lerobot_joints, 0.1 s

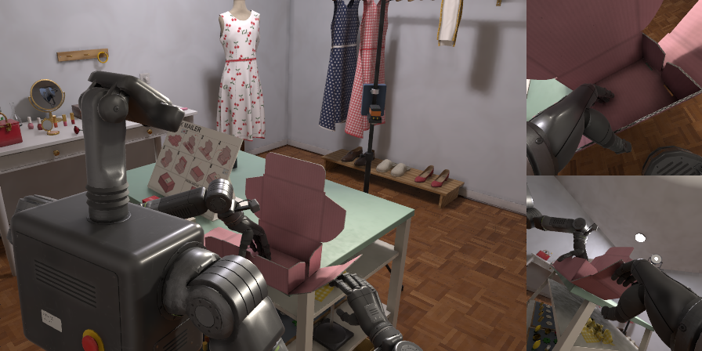R joints 5 30 9 89 134 -65 -95, 459 -250 834, 51 77 -39, 21 33 92, 57, tips 15 11 124, 21 83 125, 4 82 125, -12 84 122, -28 86 109. L joints 64 24 -61 101 50 -84 60, 495 13 833, -25 -22 -94, -96 16 22, 96, tips 15 8 123, 21 -104 125, 3 -103 125, -12 -108 121, -28 -102 103. Torso joints 228. Base. Camera -402 -550 1516, 80 47 -37, 51 -86 0
{"right_j1.pos": 4.7, "right_j2.pos": 30.0, "right_j3.pos": 8.5, "right_j4.pos": 88.7, "right_j5.pos": 134.3, "right_j6.pos": -65.2, "right_j7.pos": -94.7, "right_grip.pos": 59, "right_thumb_x.pos": 14.9, "right_thumb_y.pos": 10.8, "right_thumb_z.pos": 124.3, "right_index_x.pos": 21.5, "right_index_y.pos": 83.0, "right_index_z.pos": 125.5, "right_middle_x.pos": 3.8, "right_middle_y.pos": 82.3, "right_middle_z.pos": 125.1, "right_ring_x.pos": -12.2, "right_ring_y.pos": 83.6, "right_ring_z.pos": 122.0, "right_little_x.pos": -27.7, "right_little_y.pos": 85.8, "right_little_z.pos": 108.9, "left_j1.pos": 64.0, "left_j2.pos": 24.2, "left_j3.pos": -60.7, "left_j4.pos": 100.5, "left_j5.pos": 49.8, "left_j6.pos": -83.5, "left_j7.pos": 60.3, "left_grip.pos": 100, "left_thumb_x.pos": 15.4, "left_thumb_y.pos": 8.1, "left_thumb_z.pos": 123.3, "left_index_x.pos": 21.2, "left_index_y.pos": -104.0, "left_index_z.pos": 124.8, "left_middle_x.pos": 3.4, "left_middle_y.pos": -103.0, "left_middle_z.pos": 125.2, "left_ring_x.pos": -12.3, "left_ring_y.pos": -107.9, "left_ring_z.pos": 120.6, "left_little_x.pos": -27.6, "left_little_y.pos": -102.2, "left_little_z.pos": 103.5, "t1.pos": 227.7, "forward.pos": 0.0, "left.pos": 0.0, "turn_left.pos": 0.0}

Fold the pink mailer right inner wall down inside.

{"right_j1.pos": 12.8, "right_j2.pos": 35.2, "right_j3.pos": 2.0, "right_j4.pos": 88.0, "right_j5.pos": 131.3, "right_j6.pos": -66.5, "right_j7.pos": -86.7, "right_grip.pos": 60, "right_thumb_x.pos": 15.0, "right_thumb_y.pos": 10.5, "right_thumb_z.pos": 124.3, "right_index_x.pos": 21.5, "right_index_y.pos": 83.0, "right_index_z.pos": 125.5, "right_middle_x.pos": 3.8, "right_middle_y.pos": 83.5, "right_middle_z.pos": 125.2, "right_ring_x.pos": -12.2, "right_ring_y.pos": 83.5, "right_ring_z.pos": 122.0, "right_little_x.pos": -27.7, "right_little_y.pos": 85.8, "right_little_z.pos": 108.9, "left_j1.pos": 63.4, "left_j2.pos": 23.9, "left_j3.pos": -61.0, "left_j4.pos": 99.0, "left_j5.pos": 51.1, "left_j6.pos": -83.5, "left_j7.pos": 59.5, "left_grip.pos": 98, "left_thumb_x.pos": 15.2, "left_thumb_y.pos": 5.9, "left_thumb_z.pos": 123.5, "left_index_x.pos": 21.2, "left_index_y.pos": -104.1, "left_index_z.pos": 125.1, "left_middle_x.pos": 3.4, "left_middle_y.pos": -102.9, "left_middle_z.pos": 126.2, "left_ring_x.pos": -13.2, "left_ring_y.pos": -104.9, "left_ring_z.pos": 121.6, "left_little_x.pos": -28.1, "left_little_y.pos": -103.8, "left_little_z.pos": 103.0, "t1.pos": 227.2, "forward.pos": -0.1, "left.pos": -0.1, "turn_left.pos": 0.0}
